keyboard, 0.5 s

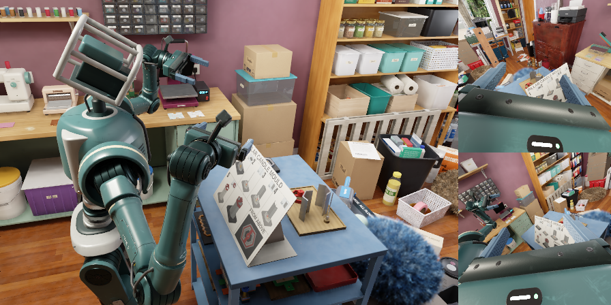R 7 371 740, 31 17 93, 92 17 -34, 110. L -97 380 1270, 93 20 -31, -36 32 -88, 110. Base. Camera 927, 2 49 87, 100 -4 0

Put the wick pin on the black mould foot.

B -2 43 -16.7
